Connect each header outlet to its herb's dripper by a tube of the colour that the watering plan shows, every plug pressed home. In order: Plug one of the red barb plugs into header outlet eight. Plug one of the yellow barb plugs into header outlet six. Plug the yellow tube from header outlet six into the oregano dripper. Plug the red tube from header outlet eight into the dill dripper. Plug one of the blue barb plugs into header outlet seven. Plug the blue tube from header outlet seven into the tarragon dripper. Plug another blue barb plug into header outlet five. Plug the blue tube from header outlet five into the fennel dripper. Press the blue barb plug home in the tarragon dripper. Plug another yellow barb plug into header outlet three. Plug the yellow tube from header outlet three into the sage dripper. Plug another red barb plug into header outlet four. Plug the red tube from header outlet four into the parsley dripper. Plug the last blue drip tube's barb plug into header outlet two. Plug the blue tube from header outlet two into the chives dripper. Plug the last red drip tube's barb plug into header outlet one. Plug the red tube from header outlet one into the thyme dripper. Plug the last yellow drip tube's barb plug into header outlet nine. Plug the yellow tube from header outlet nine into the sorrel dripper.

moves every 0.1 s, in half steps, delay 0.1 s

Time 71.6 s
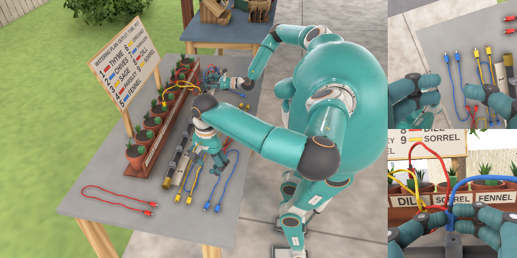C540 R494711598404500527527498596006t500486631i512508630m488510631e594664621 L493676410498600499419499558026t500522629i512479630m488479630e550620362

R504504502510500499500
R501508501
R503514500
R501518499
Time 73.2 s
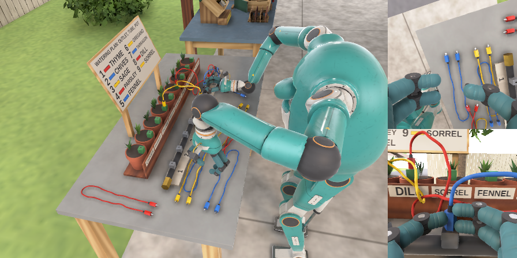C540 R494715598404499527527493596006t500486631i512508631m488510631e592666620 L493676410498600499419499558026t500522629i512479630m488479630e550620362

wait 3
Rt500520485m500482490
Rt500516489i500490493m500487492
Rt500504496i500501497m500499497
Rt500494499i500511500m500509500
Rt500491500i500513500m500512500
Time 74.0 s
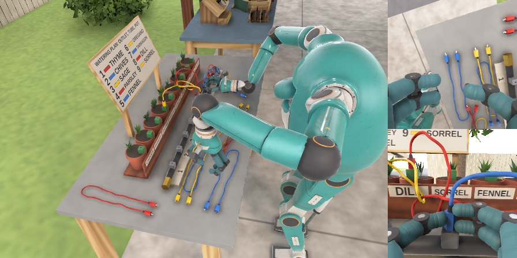C540 R494715598404498527527493596007t500486630i512509630m488510630e592666620 L493676410498600499419499558026t500522629i512479630m488479630e550619362

Rt500490501i500512502m500512501
Rt500495500i500506501m500506500
R501502499t500499499i500502500
Rm500499500
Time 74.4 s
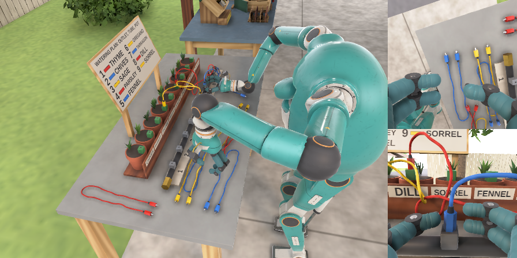C540 R494715599404498527527493596027t500477629i512521631m488522631e593666620 L493676410498600499419499558026t500522629i512479630m488479630e550620362

hold
hold
R510500496499500496500
R521500493497498489500
R537496492493498476500
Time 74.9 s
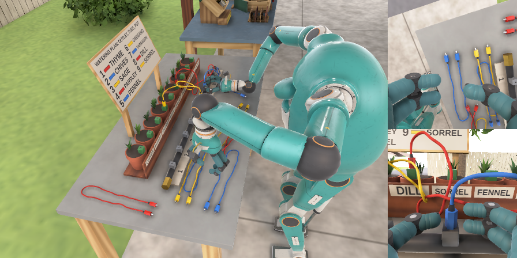C540 R497715598404503527526493596026t500478629i512521630m488521631e594664621 L493676410498600499419499558026t500522629i512479630m488479630e550620362

R547492488487500463500
R553490486480496456500
R556492486473492451500
R553492489461486457500
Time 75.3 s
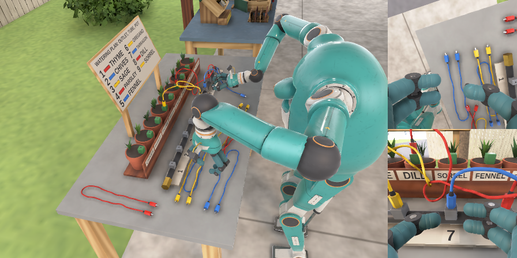C540 R508714595409536521522499598026t500478629i512521630m488521631e603648626 L493676410498600499419499558026t500522629i512479630m488479630e550620362

R546494490448482466500
R540496495437480474500
R537496498433478479500
R531498501445482483500
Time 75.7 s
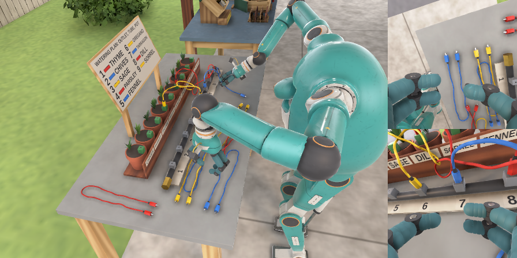C540 R517713592418556487511538592026t500478629i512521630m488521631e618634627 L493676410498600499419499558026t500522629i512479630m488479630e550620362

R524502502464490485500
R518502499475494485500
R514502498478494488500
R516502499478494488500
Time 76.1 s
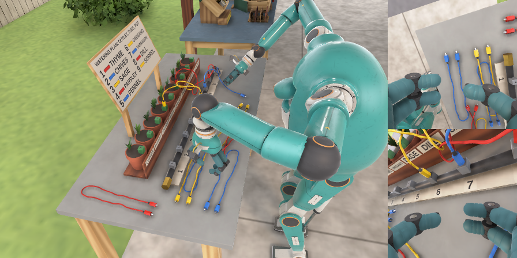C540 R522713592425558468510557582026t500478629i512521630m488521631e623635627 L493676410498600499419499558026t500522629i512479630m488479630e550620362

R523502498475494482500e523516501
R534496495471496467500e511494497
R545498493471500453500e496470498
R541496488486504450500e486464497
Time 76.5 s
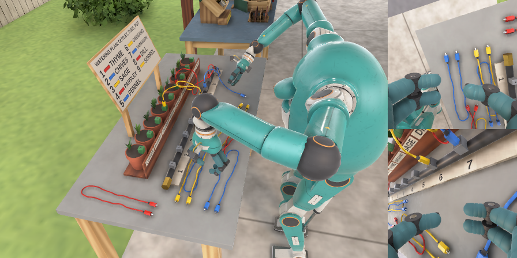C540 R530714590441566454523569569026t500478629i512521630m488521631e626633626 L493676410499600499419499558026t500522629i512479630m488479630e550620362

R536494491501506452500
R534498492512508452500
R531498492522510454500
R527498491529512455500
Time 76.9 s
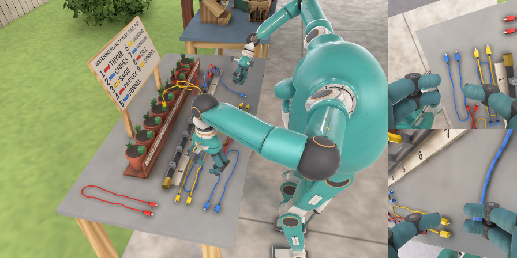C540 R538713588466586462548551571026t500478629i512521630m488521631e623629626 L493676410498600499419499558026t500522629i512479630m488479630e550620362

R524496491536514454500
R526496489545516452500
R521498493542514460500
R514498495532510472500
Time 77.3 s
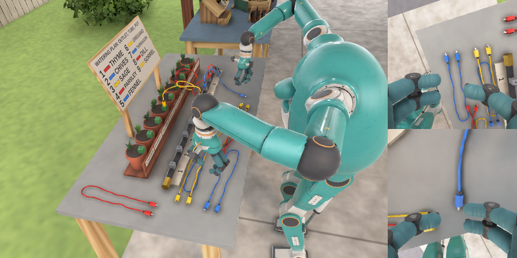C540 R544713587494599492566510574026t500478629i512521630m488521631e610634626 L493676410498600499419499558026t500522629i512479630m488479630e550620362

R509500495517504483500
R504500496
R501500499501500499500
R500500500
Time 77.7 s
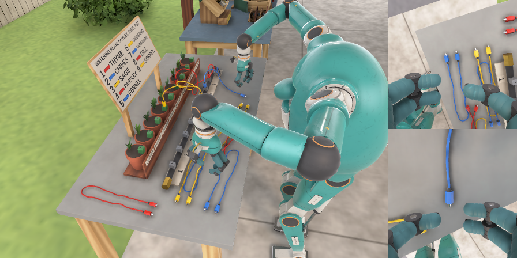C540 R545713586501600500568499573026t500478629i512521630m488521631e605636626 L493676410498600499419499558026t500522629i512479630m488479630e550620362

hold
R499516499499502501500
R496538498499504501500
R493558498500504500500
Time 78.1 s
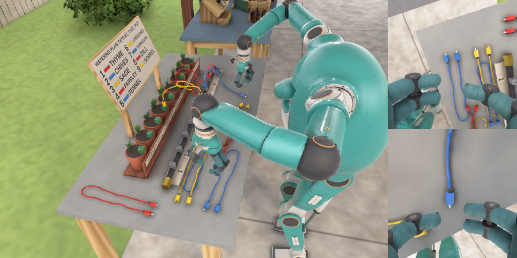C540 R545717586500600500569500572026t500478629i512521630m488521631e605638626 L493676410498600499419499558026t500522629i512479630m488479630e550620362

R492566497500504500500
R496560498
R499546501e490518498
R500532500
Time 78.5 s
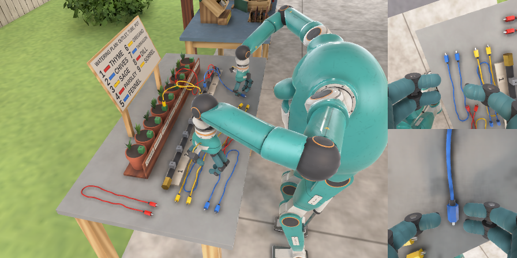C540 R543730586500600500571500571026t500478629i512521630m488521631e601644626 L493676410498600499419499558026t500522629i512479630m488479630e550620362

R499518499
R500508500
hold
hold
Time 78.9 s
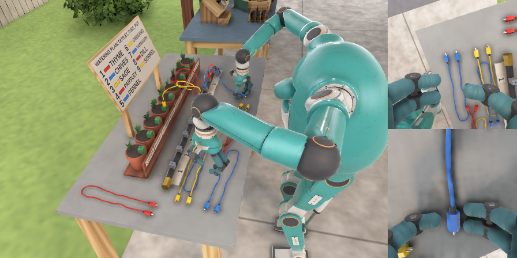C540 R543732586500600500571500571026t500478629i512521630m488521631e601645626 L493676410498600499419499558026t500522629i512479630m488479630e550620362

R500500500t500501500i500499500m500498500
Rt500505500i500495500m500495500
Rm500495500
Rt500504500i500495500m500495500
Rt500503500i500495500m500495500
Ri500495500m500495500
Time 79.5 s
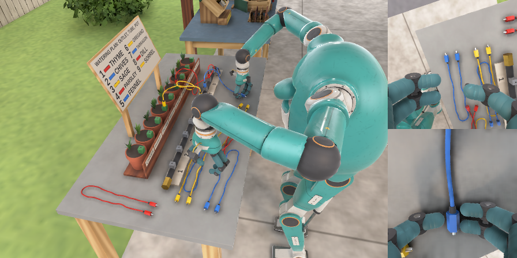C540 R543732586500600500571500571016t500482629i512516630m488515631e601646626 L493676410498600499419499558026t500522629i512479630m488479630e550620362

Rt500503500i500495500m500495500
Rt500499500i500495500m500499500
Ri500495500
Rt500504497i500497498m500496497
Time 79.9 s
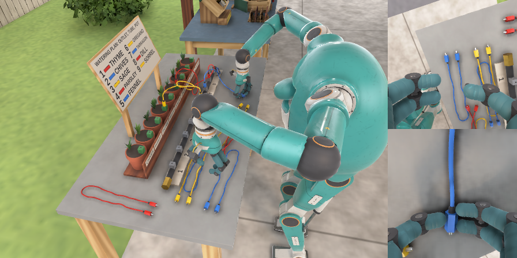C540 R543732586500600500571500571011t500483630i512511631m488512631e601645626 L493676410498600499419499558026t500522629i512479630m488479630e550620362

Rt500512493i500493495m500490494
Rt500514492i500492494m500489494
Rt500512494i500492495
Ri500492496m500489496
